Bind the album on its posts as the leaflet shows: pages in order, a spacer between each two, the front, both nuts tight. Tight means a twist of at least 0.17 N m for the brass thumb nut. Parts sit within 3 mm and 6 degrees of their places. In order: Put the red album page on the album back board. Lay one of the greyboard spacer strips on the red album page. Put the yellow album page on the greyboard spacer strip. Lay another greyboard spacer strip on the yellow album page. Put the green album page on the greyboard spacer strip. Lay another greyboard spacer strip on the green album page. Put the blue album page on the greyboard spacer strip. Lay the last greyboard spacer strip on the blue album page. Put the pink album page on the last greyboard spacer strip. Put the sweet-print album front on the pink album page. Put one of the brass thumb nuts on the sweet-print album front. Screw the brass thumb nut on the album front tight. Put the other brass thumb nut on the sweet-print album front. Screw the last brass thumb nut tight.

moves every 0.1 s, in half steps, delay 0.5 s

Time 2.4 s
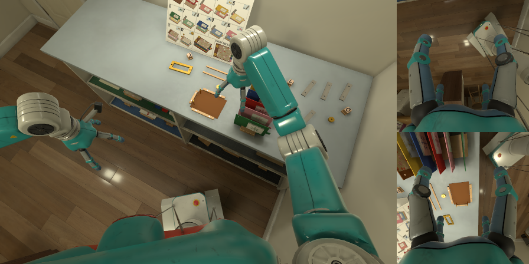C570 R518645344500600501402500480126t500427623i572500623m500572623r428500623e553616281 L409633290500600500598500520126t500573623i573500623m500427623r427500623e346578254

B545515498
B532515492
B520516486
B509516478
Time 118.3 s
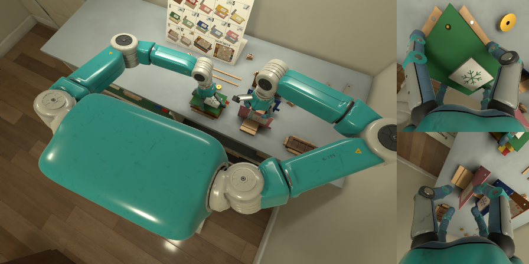C570 R540665330500600500563500578053t500467623i533500623m500533623r468500623e590605279 L495696360508600498545498589100t500559623i581500619m500445623r417500619e420633377

L499508498
L499494498
Lt500491501m500509500
hold
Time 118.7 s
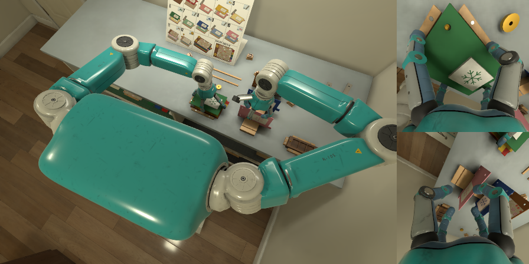C570 R540665330500600500563500578053t500467623i533500623m500533623r468500623e590605279 L495699360509600498545498589100t500559623i581500619m500445623r417500619e420635376

hold
hold
hold
L499500498
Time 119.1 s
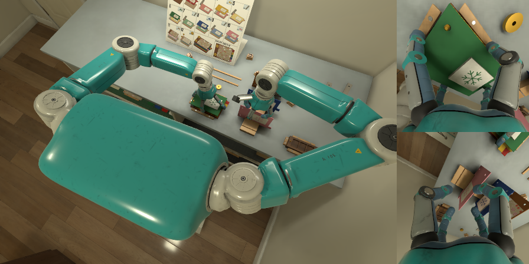C570 R540665330500600500563500578053t500467623i533500623m500533623r468500623e590605279 L495699360509600499545497589099t500559623i581500619m500446623r417500619e420635376

L499502498
L499506498
L501506497
L501506497
hold
